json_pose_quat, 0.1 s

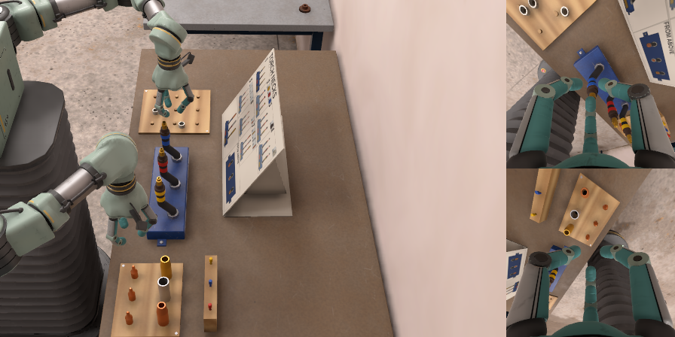R 422 -337 259, 0 0 -100, -100 0 0, 34, tips 0 -26 147, 22 13 146, -22 13 146. L 486 137 204, -2 -1 -100, 100 -9 -2, 29, tips 0 22 146, 19 -11 146, -19 -11 147. Base. Camera 627 -1221 1375, 5 69 -72, 100 -3 3
{"right": {"position": [0.422, -0.337, 0.259], "rotation": [0.000, -0.706, 0.708, 0.002], "gripper": 0.034, "thumb": [0.000, -0.026, 0.147], "index": [0.022, 0.013, 0.146], "middle": [-0.022, 0.013, 0.146]}, "left": {"position": [0.486, 0.137, 0.204], "rotation": [0.003, -0.738, -0.675, 0.010], "gripper": 0.029, "thumb": [0.000, 0.022, 0.146], "index": [0.019, -0.011, 0.146], "middle": [-0.019, -0.011, 0.147]}, "base": [0.000, 0.000, 0.000]}

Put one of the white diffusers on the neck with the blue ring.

{"right": {"position": [0.423, -0.338, 0.259], "thumb": [0.000, -0.025, 0.146], "index": [0.022, 0.012, 0.146]}, "left": {"position": [0.490, 0.192, 0.170], "rotation": [0.001, -0.747, -0.665, 0.007], "middle": [-0.019, -0.010, 0.146]}}
